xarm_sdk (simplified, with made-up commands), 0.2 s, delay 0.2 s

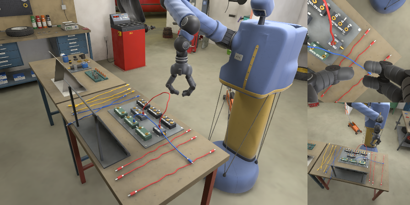R 788 29 294, 2 10 -99, -61 79 7, 16, tips 0 -20 158, 15 18 160, -15 18 160. Base. Camera 1508 724 830, -53 -68 -51, -79 61 1
arm.set_servo_cartesian([788.2, 28.8, 294.2, 176.2, 4.3, -142.8])
arm.set_gripper_position(88)
arm.move_thumb(0.0, -20.0, 158.4)
arm.move_index(15.2, 18.2, 159.9)
arm.move_middle(-15.2, 18.2, 160.1)
base.move(0.0, 0.0, 0.0)

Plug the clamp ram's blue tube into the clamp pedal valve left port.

arm.set_servo_cartesian([834.2, 136.4, 270.4, 180.0, 2.6, -115.4])
arm.set_gripper_position(87)
arm.move_thumb(0.0, -19.4, 158.7)
arm.move_index(15.2, 18.5, 159.9)
arm.move_middle(-15.2, 18.2, 160.2)
base.move(0.0, 0.1, 0.0)
